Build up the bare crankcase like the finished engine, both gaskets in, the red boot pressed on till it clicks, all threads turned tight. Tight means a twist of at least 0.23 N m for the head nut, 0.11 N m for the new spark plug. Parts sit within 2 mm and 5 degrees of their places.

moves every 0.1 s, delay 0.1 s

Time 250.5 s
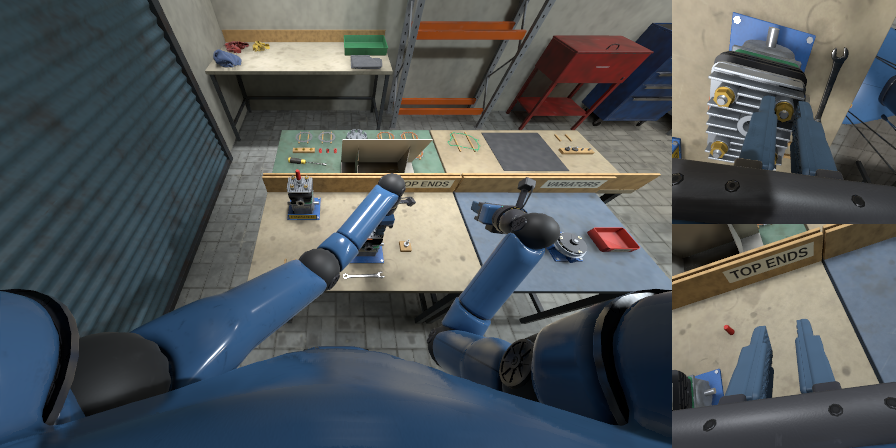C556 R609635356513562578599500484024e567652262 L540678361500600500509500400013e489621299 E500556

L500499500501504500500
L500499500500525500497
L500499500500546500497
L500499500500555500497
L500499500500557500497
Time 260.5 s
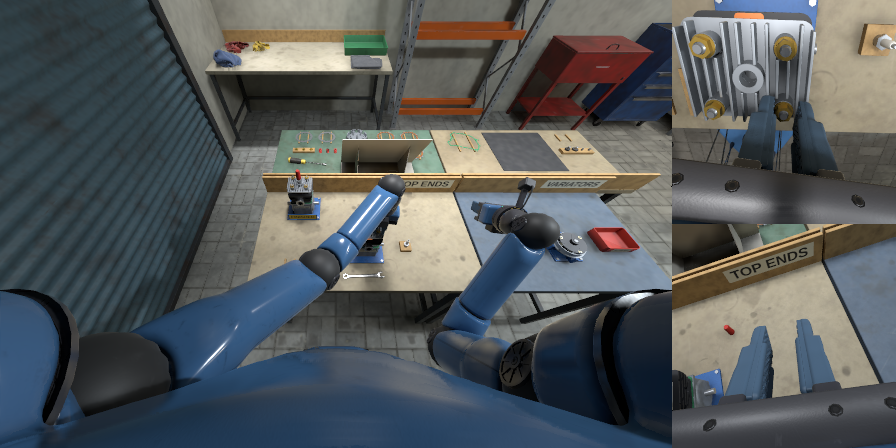C556 R609635356513562578599500484024e567652262 L540678361500600500599500484019e489621299 E500556

L500500500500443500500
L500500500500443500500
L500500500500443500500
L499500499500443500500
L499500499500443500500
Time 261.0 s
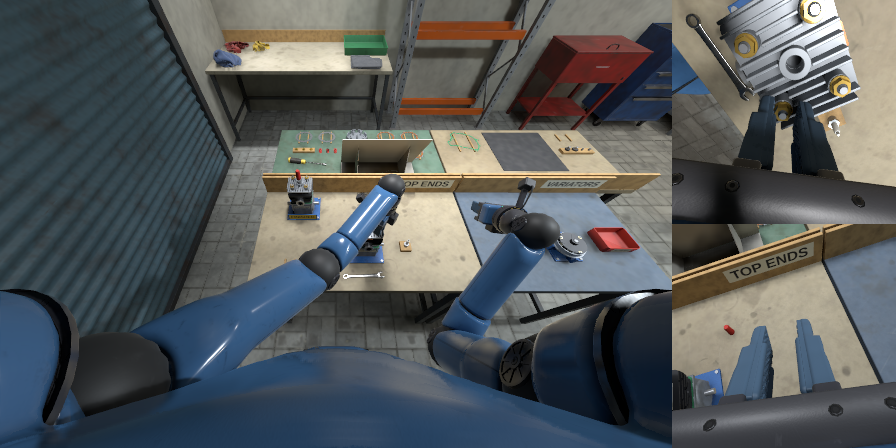C556 R609635356513562578599500484024e566652262 L540678361500600500552500586019e489621299 E500556

L500499500500443500500
L500499500500443500500
L500500500500443500500
L500500500500443500500
L500499500500443500500
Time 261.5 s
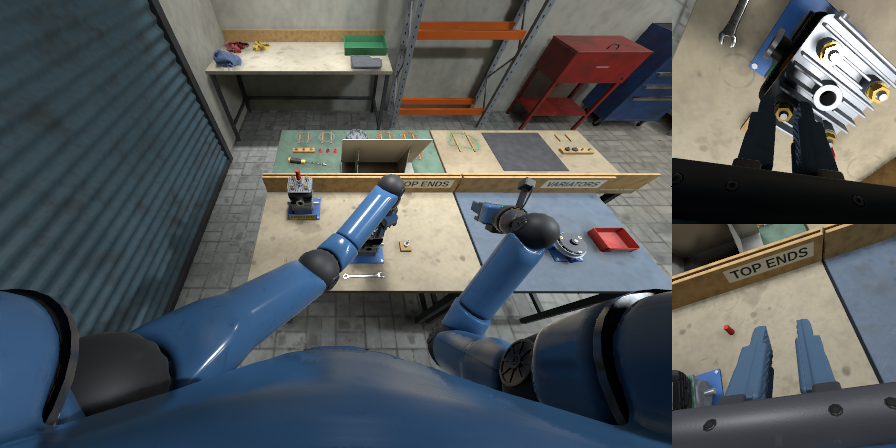C556 R609635356513562578599500484024e567652262 L540678361500600500448500585019e489622299 E500556

L500499500500443500500
L500500500500443500500
L500500499500443500500
L500500499500443500500
L500500500500442500500
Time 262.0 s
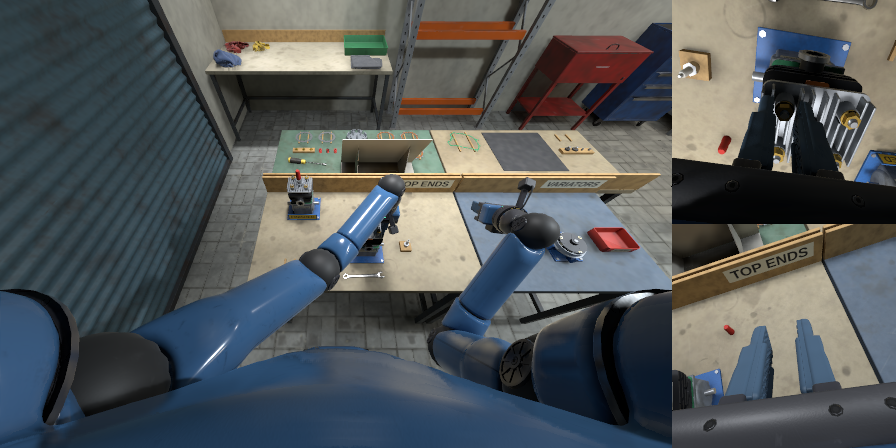C556 R609635356513562578599500484024e566652262 L540678361500600500400500493019e489621299 E500556

L500499500500442500500
L500499500500443500500
L500500500500444500500
L500500500500443500500
L499500500500447500500
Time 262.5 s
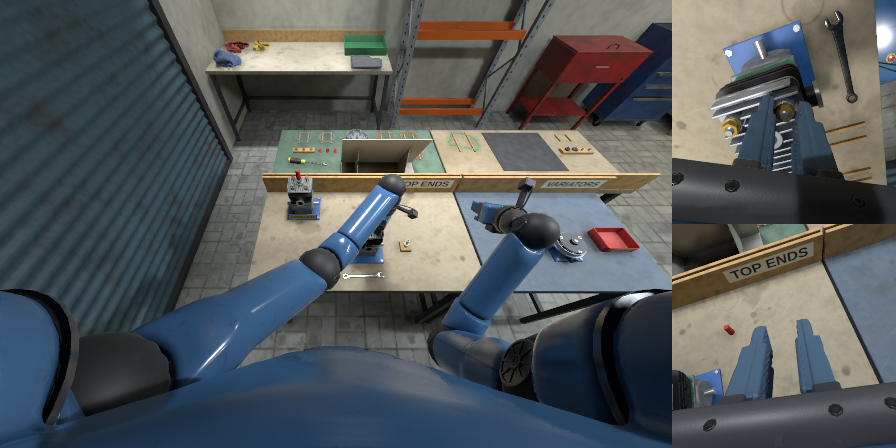C556 R609635356513562578599500484024e566652262 L540678361499600500460500408019e490621299 E500556

L499499499500467500500
hold
L500500500
L500500500501500500500
hold
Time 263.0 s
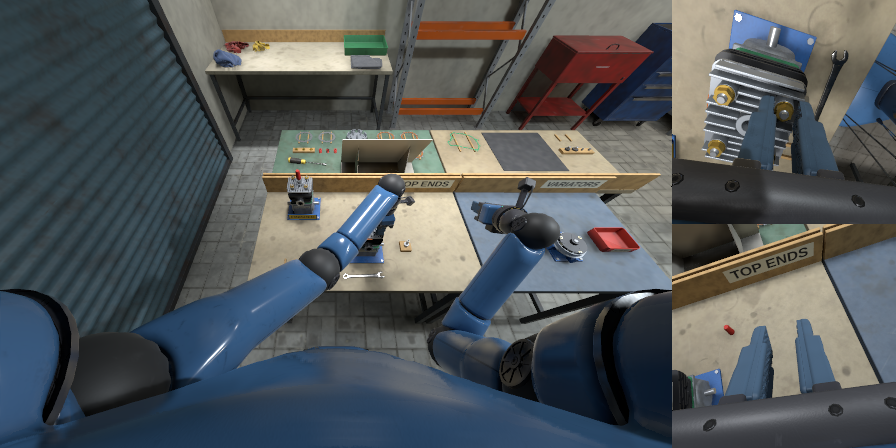C556 R609635356513562578599500484024e567652262 L540678361500600499510500401019e489621299 E500556

hold
L500500500500500500481
hold
hold
hold
